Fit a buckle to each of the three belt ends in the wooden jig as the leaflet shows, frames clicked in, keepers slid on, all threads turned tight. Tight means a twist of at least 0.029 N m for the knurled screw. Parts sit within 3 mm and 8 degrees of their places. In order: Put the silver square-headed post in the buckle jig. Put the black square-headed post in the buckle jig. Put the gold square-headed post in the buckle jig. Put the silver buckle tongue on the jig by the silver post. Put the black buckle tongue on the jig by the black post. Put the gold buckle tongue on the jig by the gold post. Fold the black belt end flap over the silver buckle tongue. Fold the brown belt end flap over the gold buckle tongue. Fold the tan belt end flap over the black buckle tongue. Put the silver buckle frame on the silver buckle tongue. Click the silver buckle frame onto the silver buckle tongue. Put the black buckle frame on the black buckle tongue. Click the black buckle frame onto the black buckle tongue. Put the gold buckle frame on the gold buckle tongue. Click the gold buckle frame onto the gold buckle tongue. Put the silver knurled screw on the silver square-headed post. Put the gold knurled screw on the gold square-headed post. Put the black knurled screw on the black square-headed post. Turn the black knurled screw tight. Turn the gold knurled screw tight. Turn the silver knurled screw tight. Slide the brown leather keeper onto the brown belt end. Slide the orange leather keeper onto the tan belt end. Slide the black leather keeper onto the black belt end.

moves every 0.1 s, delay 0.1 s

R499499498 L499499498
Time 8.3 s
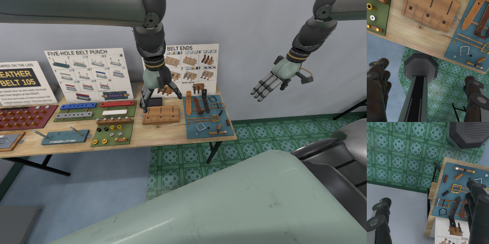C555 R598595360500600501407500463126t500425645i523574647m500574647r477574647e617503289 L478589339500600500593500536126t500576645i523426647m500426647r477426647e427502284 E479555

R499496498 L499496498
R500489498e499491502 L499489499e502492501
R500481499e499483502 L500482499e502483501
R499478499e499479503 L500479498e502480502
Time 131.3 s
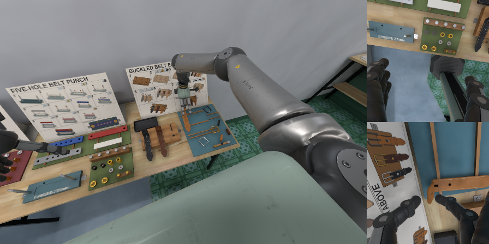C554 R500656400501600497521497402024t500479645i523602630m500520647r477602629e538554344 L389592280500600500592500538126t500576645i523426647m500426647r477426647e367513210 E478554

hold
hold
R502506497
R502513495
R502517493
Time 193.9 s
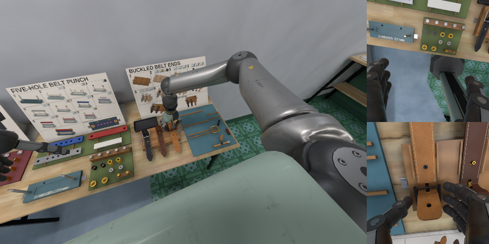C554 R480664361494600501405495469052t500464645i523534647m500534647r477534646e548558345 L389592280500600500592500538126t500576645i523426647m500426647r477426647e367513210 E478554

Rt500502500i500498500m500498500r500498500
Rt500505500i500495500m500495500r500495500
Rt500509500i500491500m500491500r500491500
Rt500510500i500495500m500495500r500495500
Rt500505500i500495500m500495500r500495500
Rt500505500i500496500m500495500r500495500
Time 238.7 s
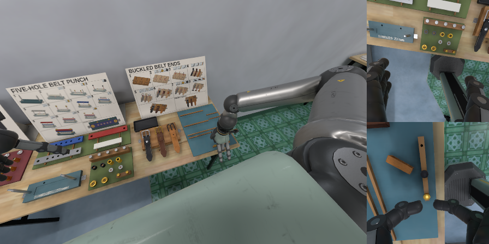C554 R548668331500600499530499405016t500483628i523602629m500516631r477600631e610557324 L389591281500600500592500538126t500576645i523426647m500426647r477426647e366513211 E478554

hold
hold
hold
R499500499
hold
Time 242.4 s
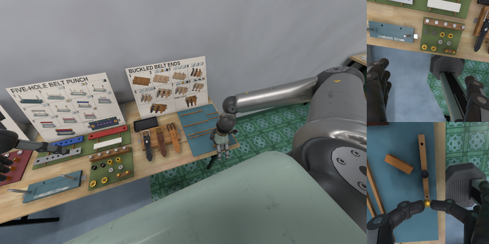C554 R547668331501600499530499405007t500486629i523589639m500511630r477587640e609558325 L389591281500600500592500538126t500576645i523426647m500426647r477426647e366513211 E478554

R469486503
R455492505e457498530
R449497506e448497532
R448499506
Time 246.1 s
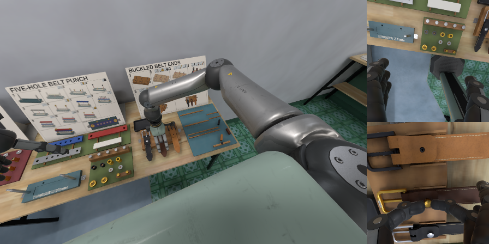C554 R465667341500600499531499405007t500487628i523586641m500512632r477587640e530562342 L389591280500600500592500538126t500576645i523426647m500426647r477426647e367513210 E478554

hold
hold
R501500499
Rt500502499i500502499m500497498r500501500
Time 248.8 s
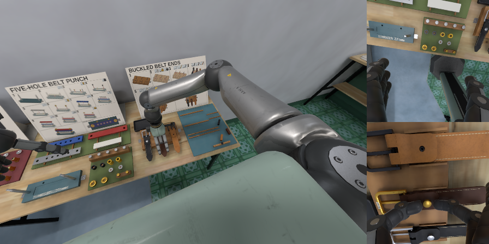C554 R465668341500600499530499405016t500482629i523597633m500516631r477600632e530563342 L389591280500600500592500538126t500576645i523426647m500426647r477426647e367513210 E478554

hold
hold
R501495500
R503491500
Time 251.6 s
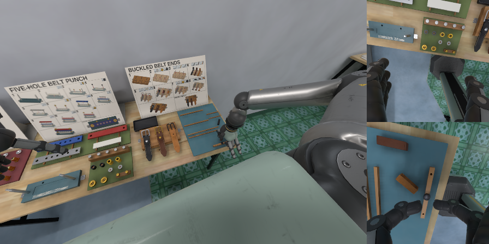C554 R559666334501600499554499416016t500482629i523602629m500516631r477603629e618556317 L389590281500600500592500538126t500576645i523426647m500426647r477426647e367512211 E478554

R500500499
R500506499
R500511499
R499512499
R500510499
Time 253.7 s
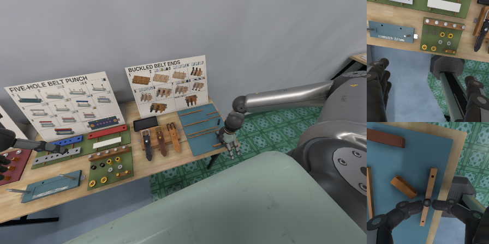C554 R558672334501600499554499416010t500485629i523602629m500513631r477603629e616558318 L389590281500600500592500538126t500576645i523426647m500426647r477426647e367512211 E478554

Rt500503500m500495500
Rt500499500m500498499
Rt500501498i500496504m500496497r500497503
Ri500494505r500494505
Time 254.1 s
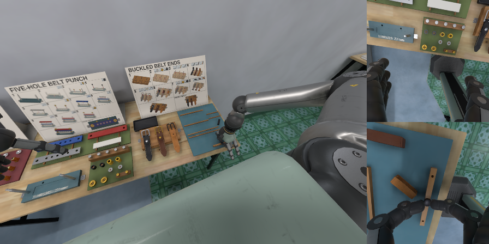C554 R558671334500600499554499416007t500486629i523602629m500511631r477602629e617558318 L389590281500600500592500538126t500576645i523426647m500426647r477426647e367512211 E478554

Rt500503498i500494505m500495498r500494505
Ri500494505r500495504
R500498499i500494505r500494504
Rr500494504
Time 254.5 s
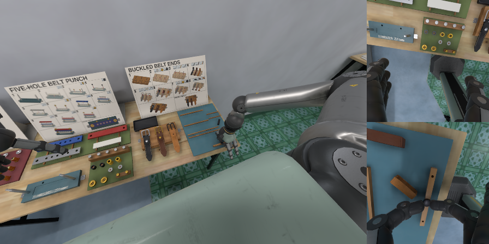C554 R558671334501600499554499416007t500485629i523596635m500510631r477596634e616558318 L389590281500600500592500538126t500576645i523426647m500426647r477426647e367512211 E478554

Ri500499501r500495504
R500498500r500494504
R500497500
R500496499r500500499
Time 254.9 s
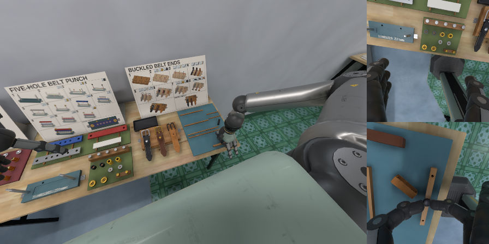C554 R558671334501600499554499416007t500485629i523593637m500510631r477590639e617558318 L389590281500600500592500538126t500576645i523426647m500426647r477426647e367512211 E478554

R500493499r500500499
R500489499r500499500
R495485500
R488482501500501500500
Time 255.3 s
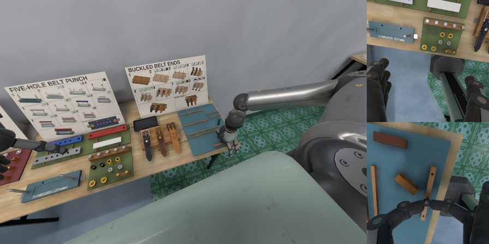C554 R558667334500600499554499416007t500485629i523594637m500510631r477588640e617557317 L389590281500600500592500538126t500576645i523426647m500426647r477426647e367512211 E478554

R475484504500503500500
R460490507500504500500
R450495508500505499500e454495540
R447498509500505499500
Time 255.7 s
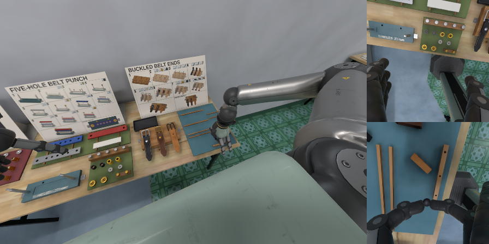C554 R545662337500600499550499414007t500485629i523594637m500510631r477587640e610555325 L388590281500600500592500538126t500576645i523426647m500426647r477426647e366512211 E478554

R447499509500505500500
R448499508500506501500
R448499508501506501500
R448499508501505500500
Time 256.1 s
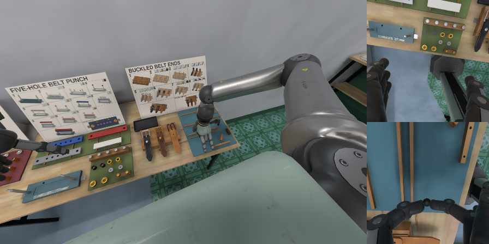C554 R522663341500600499542499409007t500485629i523594637m500510631r477587640e589556338 L389591280500600500592500538126t500576645i523426647m500426647r477426647e367513211 E478554

R449499509500505500500e447502515
R447499509500505500500e448502511
R450500508501505501500e452504507
R456500507501504501500e458503504
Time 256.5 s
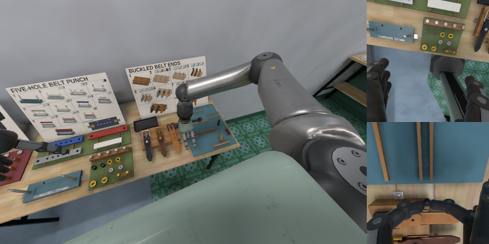C554 R499663345501600499535498407007t500485629i523594637m500510631r477587640e566558345 L389592280500600500592500538126t500576645i523426647m500426647r477426647e367513211 E478554

R466501506501504500500
R475502504
R485503502500501501500
R495502501500501501500
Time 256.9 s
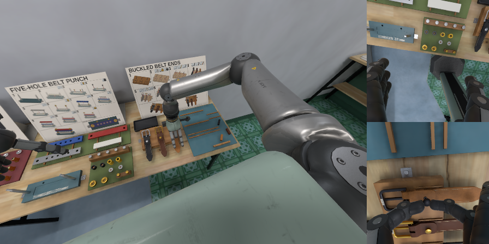C554 R485664347501600499531499405007t500485629i523594637m500510631r477587640e551559346 L389591280500600500592500538126t500576645i523426647m500426647r477426647e367513210 E478554

R500500500
hold
hold
hold
hold
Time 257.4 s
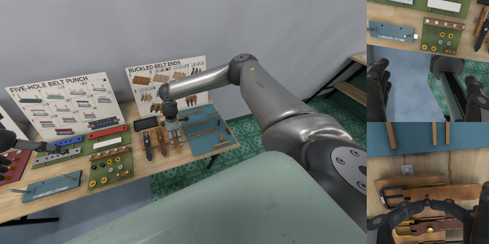C554 R484664347500600499530499405007t500485629i523594637m500510631r477587640e549560345 L389591280500600500592500538126t500576645i523426647m500426647r477426647e367513210 E478554

R502499500
hold
R502499499
hold
hold
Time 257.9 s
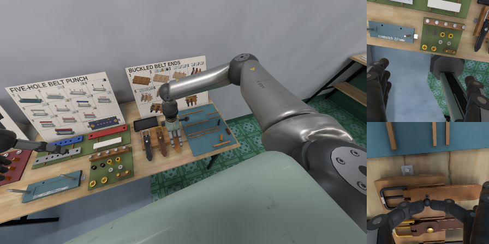C554 R484664347500600499530499405007t500485629i523594637m500510631r477587640e549559345 L389591280500600500592500538126t500576645i523426647m500426647r477426647e367513210 E478554

R501502499
R501504499
R501505500
R501504500
R501503499
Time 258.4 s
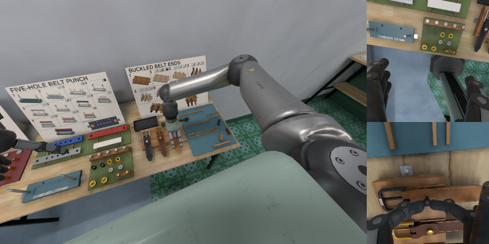C554 R484665347500600499530499405007t500485629i523594637m500510631r477587640e549560345 L389591280500600500592500538126t500576645i523426647m500426647r477426647e367513210 E478554

R501502499
hold
R502501500
hold
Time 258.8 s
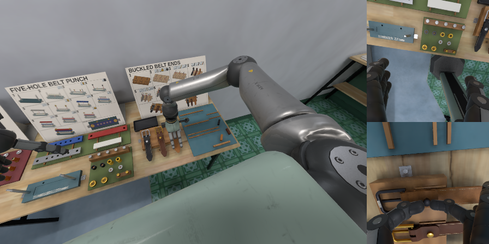C554 R484667347500600499530499405007t500485629i523594637m500510631r477587640e549561345 L389591280500600500592500538126t500576645i523426647m500426647r477426647e367513210 E478554

R501500499
hold
hold
hold
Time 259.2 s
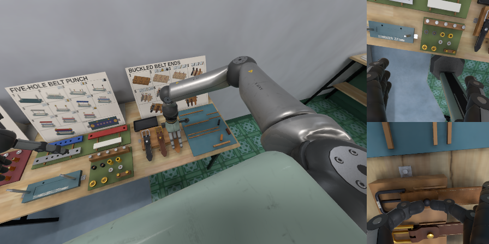C554 R484667347500600499530499405007t500485629i523594637m500510631r477587640e549561345 L389591280500600500592500538126t500576645i523426647m500426647r477426647e367513210 E478554

R501500500
R501501500
hold
hold
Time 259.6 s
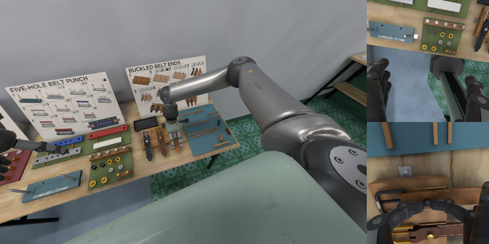C554 R484667347500600499530499405007t500485629i523594637m500510631r477587640e549562345 L389591280500600500592500538126t500576645i523426647m500426647r477426647e367513210 E478554

R502501499
hold
hold
Rt500502500m500496498
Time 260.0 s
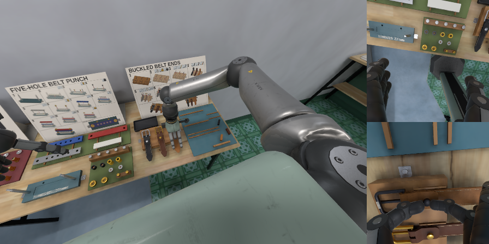C554 R484667347500600499530499405007t500485629i523594637m500510631r477587640e549562345 L389591280500600500592500538126t500576645i523426647m500426647r477426647e367513211 E478554

Rt500501500m500499499
Rt500499500m500501500
hold
R501500500t500498500
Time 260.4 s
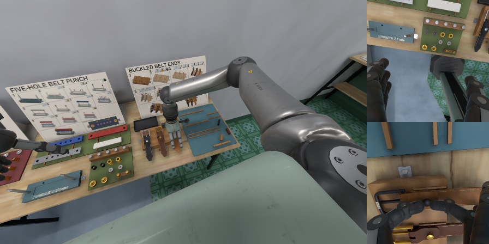C554 R484668347500600499530499405008t500485629i523594637m500510631r477587640e549562345 L389591280500600500592500538126t500576645i523426647m500426647r477426647e367513211 E478554

Rm500502500
Rt500496500m500504500
Rt500497500m500505501
Rt500499500i500502498m500505500r500504497
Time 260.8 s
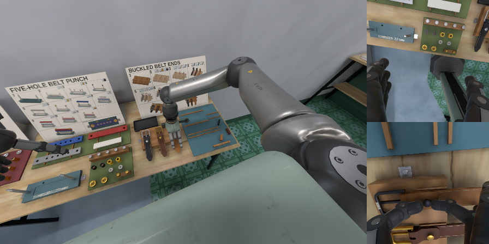C554 R484668347500600499530499405012t500483629i523594637m500513631r477587640e549562345 L389591280500600500592500538126t500576645i523426647m500426647r477426647e367513210 E478554

Ri500506495m500502500r500509494
Ri500505496r500510493
Ri500505496r500508495
Ri500504497r500506496
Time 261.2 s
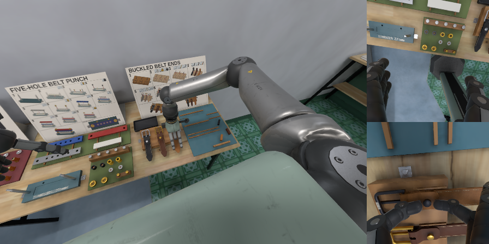C554 R484668347500600499530499405016t500482629i523596635m500516631r477595635e549562345 L389591280500600500592500538126t500576645i523426647m500426647r477426647e367513210 E478554

Ri500504497r500505496
Rr500504496
R501498499i500504496r500503497
R501493499
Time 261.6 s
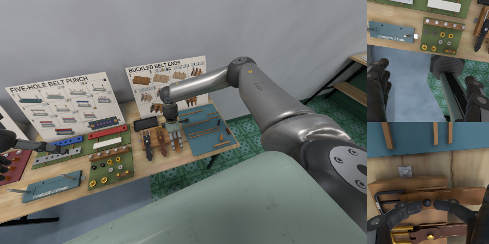C554 R484668347500600499530499405016t500482629i523599633m500516631r477601630e549562345 L389591280500600500592500538126t500576645i523426647m500426647r477426647e367513210 E478554

R501487499i500504496
R501485500i500503498
R501487500r500501500
R502492499i500504496
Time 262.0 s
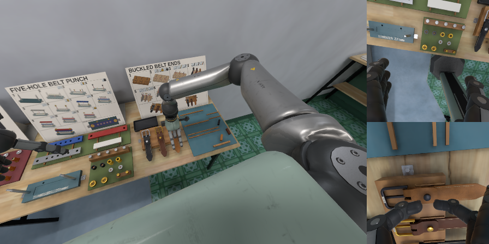C554 R484663347500600499530499405016t500482629i523600632m500516631r477602629e550559345 L389591280500600500592500538126t500576645i523426647m500426647r477426647e367513210 E478554

Ri500502498
R501499499
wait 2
Rt500493507m500507506
Rt500478516m500524516
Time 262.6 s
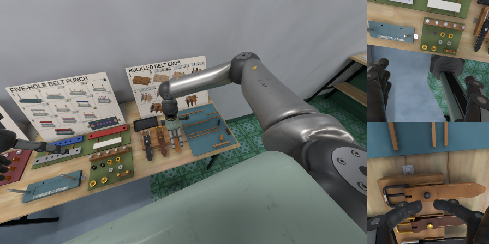C554 R484661347500600499530499405016t500482629i523602629m500516631r477603629e550558346 L389591280500600500592500538126t500576645i523426647m500426647r477426647e367513210 E478554

Rt500456518m500540517
Rt500450511m500546510
Rt500462503m500533502
Rt500478498m500522498
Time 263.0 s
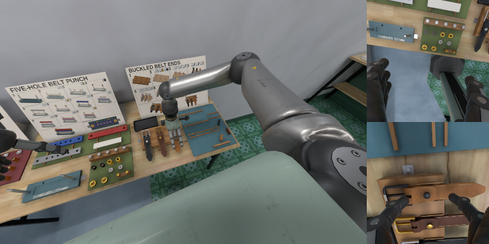C554 R484661347500600499530499405086t500448648i523602629m500552649r477603629e550558346 L389591280500600500592500538126t500576645i523426647m500426647r477426647e367513210 E478554

Rt500489497
hold
R501499500500499500500t500499499m500499500
R501498500498493499500t500504499m500494500
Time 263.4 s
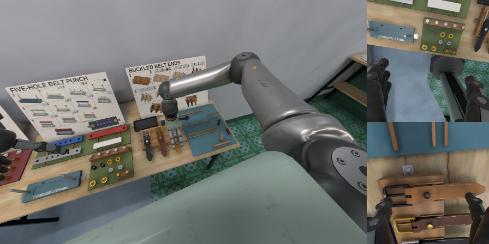C554 R484661347500600499530499405126t500426646i523602629m500574647r477603629e550558346 L389591280500600500592500538126t500576645i523426647m500426647r477426647e367513210 E478554

R501497500497487498500t500507500m500491500
R501498500498485499500t500509499m500490499
R501499500499485500500t500510499m500490499
R501499499499484500500t500509499m500490499
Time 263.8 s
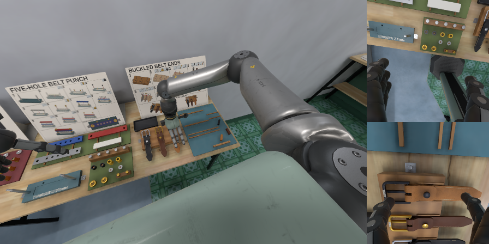C554 R484661347502600496545496411114t500432645i523602629m500565647r477603629e548557345 L389591280500600500592500538126t500576645i523426647m500426647r477426647e367513210 E478554

R501499499500484500500t500507500m500489500
R501499500500484500500t500506500m500489500
R501499500500484500500t500506500m500488500e494494500
R501500499500484500500t500507500m500488500
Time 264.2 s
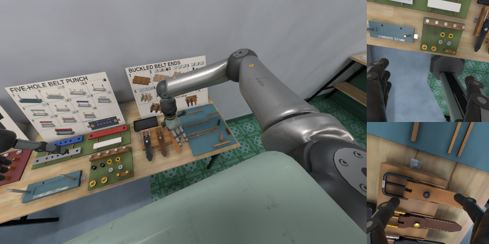C554 R484661347503600497565495424093t500441645i523602629m500552646r477603629e547556345 L389591280500600500592500538126t500576645i523426647m500426647r477426647e367513210 E478554

R501500499500484500500t500508500m500488500
R501499500500484501500t500509500m500488500
R501499500500484501500t500509500m500488500
R502499499500484500500t500509500m500488500
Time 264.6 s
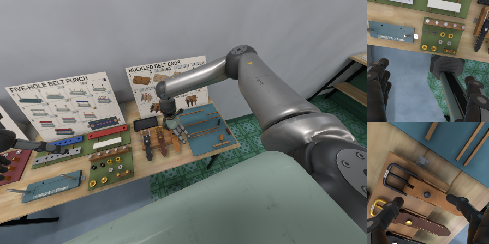C554 R484661348504600498582495442072t500449645i523602629m500538646r477603629e545553345 L389590280500600500592500538126t500576645i523426647m500426647r477426647e367513210 E478554

R501499499500484500500t500509500m500488500
R501499499500485500500t500509500m500488500
R501499500499484500500t500509500m500488500
R501499500499484500500t500510500m500489500
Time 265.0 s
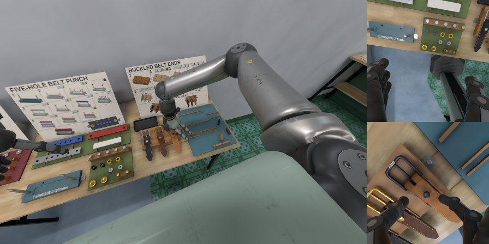C554 R484661347504600499593495464049t500458645i523602629m500525647r477603629e544552345 L389590280500600500592500538126t500576645i523426647m500426647r477426647e367513210 E478554

R501500500500485500500t500512500m500495500
R501500499500485500500t500512500m500495500
R501499499500484500500t500513500
R501499500500484500500t500513500m500498500e494493499
